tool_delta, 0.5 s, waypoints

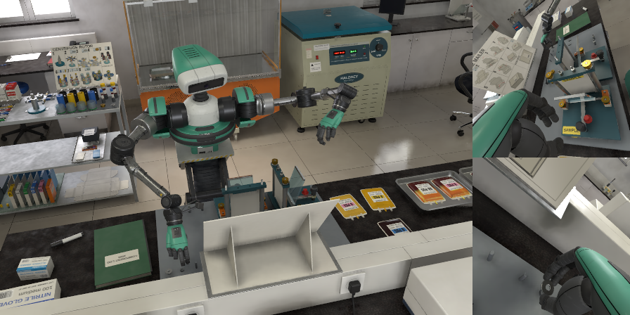R -241 1122 1113, 1 100 -1, 21 -1 -98, 19, tips 15 29 124, 24 64 125, 7 63 126, -10 40 61, -21 40 55. L 346 872 1534, 0 100 0, 74 0 67, 24, tips 15 -27 124, 23 -66 126, 7 -67 125, -10 -40 66, -22 -39 59. Base. Camera 1187, -2 52 85, 100 4 0

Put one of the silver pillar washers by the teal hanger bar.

R606442424501500500485t500508498i499497499m500496498r499502497l500500498 L500500500500500500501t500500500i500500500m500500500r500500500l500500499 B500500500
